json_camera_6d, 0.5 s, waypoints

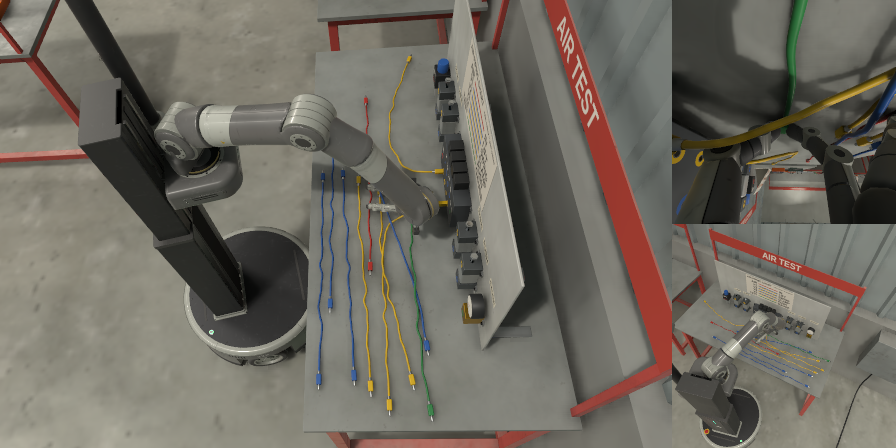R 234 -92 1582, 6 -16 98, -100 3 7, 6, tips 0 -17 176, 30 127 155, 0 13 178, -30 127 155. Base. Camera 1368, -8 -49 -87
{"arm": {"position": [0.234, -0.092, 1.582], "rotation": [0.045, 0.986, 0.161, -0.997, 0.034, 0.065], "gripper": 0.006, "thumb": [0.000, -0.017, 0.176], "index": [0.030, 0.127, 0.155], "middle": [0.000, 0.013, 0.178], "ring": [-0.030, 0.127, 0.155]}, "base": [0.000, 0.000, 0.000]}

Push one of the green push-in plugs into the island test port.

{"arm": {"position": [0.232, -0.105, 1.562], "rotation": [0.003, 0.986, 0.164, -0.995, -0.014, 0.102], "gripper": 0.000, "thumb": [0.000, 0.014, 0.159], "index": [0.030, 0.127, 0.155], "middle": [0.000, -0.033, 0.148], "ring": [-0.030, 0.128, 0.154]}, "base": [0.000, 0.000, 0.000]}
